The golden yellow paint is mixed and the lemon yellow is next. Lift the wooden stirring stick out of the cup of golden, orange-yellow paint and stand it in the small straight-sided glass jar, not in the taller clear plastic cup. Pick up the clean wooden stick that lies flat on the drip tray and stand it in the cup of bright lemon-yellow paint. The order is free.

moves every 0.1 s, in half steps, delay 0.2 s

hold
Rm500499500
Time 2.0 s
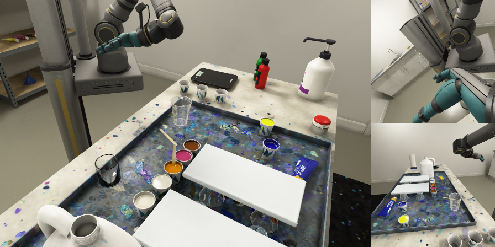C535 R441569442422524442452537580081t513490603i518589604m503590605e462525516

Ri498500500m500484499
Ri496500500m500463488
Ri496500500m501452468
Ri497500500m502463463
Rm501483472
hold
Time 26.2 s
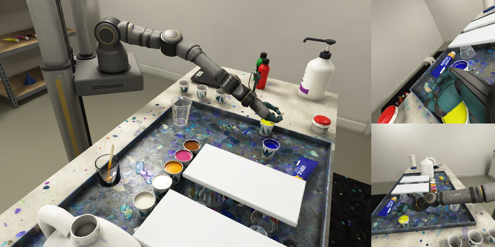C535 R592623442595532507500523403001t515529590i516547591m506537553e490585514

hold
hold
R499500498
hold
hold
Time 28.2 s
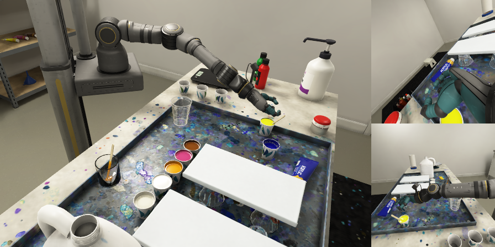C535 R587612440595532507499523403019t514518591i514560591m505537562e490580520

R494436499
R494450499
R497470500
hold
hold
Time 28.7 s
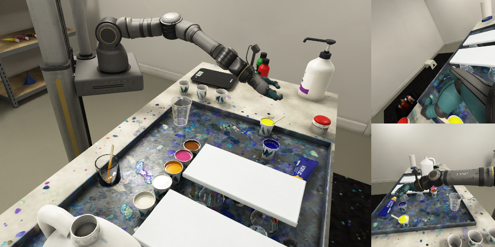C535 R585597440595532507499523403019t514518591i514560591m505537562e490570522

R500498500
hold
hold
hold
hold
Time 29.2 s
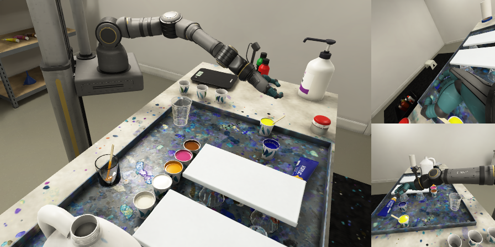C535 R585596440595532507499523403019t514518591i514560591m505537562e490569522

hold
hold
hold
hold
hold
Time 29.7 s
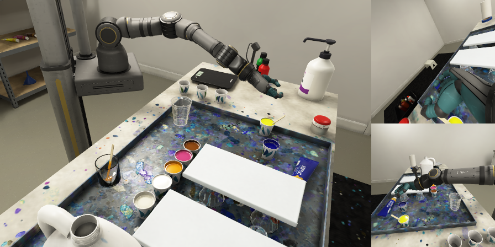C535 R585596440595532507499523403019t514518591i514560591m505537562e490569522

hold
hold
hold
hold
hold
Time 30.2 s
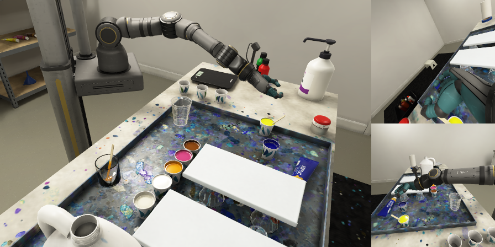C535 R585596440595532507499523403019t514518591i514560591m505537562e490569522

done
